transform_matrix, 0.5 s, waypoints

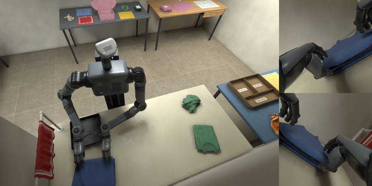R 526 -275 72, 54 1 -84, 84 1 54, 47, tips 17 15 123, 26 78 125, 6 78 125, -15 78 121. L 532 -96 75, 54 0 -84, -84 0 -54, 47, tips 17 -15 124, 26 -78 125, 6 -78 124, -15 -77 121. Base. Camera 804 76 1252, -57 13 -81, 17 98 4
right matrix: -0.011 0.842 0.540 0.526 1.000 0.007 0.009 -0.275 0.004 0.540 -0.842 0.072; gripper: 0.047; thumb: 0.017 0.015 0.123; index: 0.026 0.078 0.125; middle: 0.006 0.078 0.125; ring: -0.015 0.078 0.121
left matrix: -0.006 -0.844 0.536 0.532 -1.000 0.005 -0.004 -0.096 0.000 -0.536 -0.844 0.075; gripper: 0.047; thumb: 0.017 -0.015 0.124; index: 0.026 -0.078 0.125; middle: 0.006 -0.078 0.124; ring: -0.015 -0.077 0.121
base: 0.000 0.000 0.000

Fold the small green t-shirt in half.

right matrix: -0.009 0.901 0.433 0.492 1.000 0.006 0.008 -0.276 0.005 0.433 -0.901 0.086; gripper: 0.046; thumb: 0.017 0.016 0.123; middle: 0.006 0.079 0.124
left matrix: -0.008 -0.901 0.433 0.500 -1.000 0.006 -0.005 -0.096 0.002 -0.433 -0.901 0.090; gripper: 0.045; thumb: 0.017 -0.016 0.124; ring: -0.015 -0.078 0.121
